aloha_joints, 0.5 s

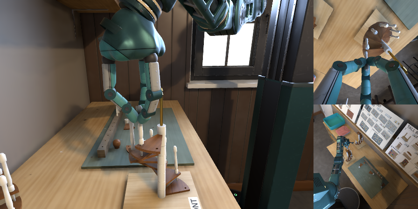R joints -53 68 39 -25 -79 -139, 495 483 233, -4 0 -100, -98 -18 4, 1, tips 0 -7 152, 9 5 152, -8 4 152. Torso joints 721. Base. Camera 473 779 337, -3 -96 -28, -100 3 -1
[-0.926, 1.188, 0.688, -0.434, -1.379, -2.418, 0.01, 0.000, -0.007, 0.152, 0.009, 0.005, 0.152, -0.008, 0.004, 0.152, 0.721, 0.000, 0.000, 0.000]

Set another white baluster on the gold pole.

[-0.926, 1.187, 0.672, -0.435, -1.364, -2.410, 0.00, 0.000, -0.001, 0.149, -0.001, -0.001, 0.146, 0.004, 0.000, 0.146, 0.721, 0.000, 0.000, 0.000]
